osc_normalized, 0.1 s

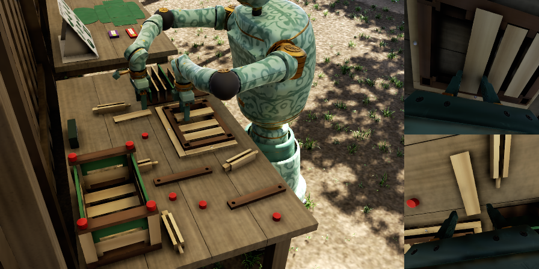R 588 -58 53, 0 1 -100, 8 -100 -1, 66. L 443 71 39, 0 0 -100, -1 100 0, 41. Base. Camera 819 1300 869, -28 -76 -59, -94 34 0

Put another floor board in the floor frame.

[0.000, 0.000, 0.000, 0.000, 0.000, 0.000, -0.20, 0.007, 0.001, -0.002, 0.003, -0.030, -0.007, 0.98, 0.000, 0.000, 0.000]
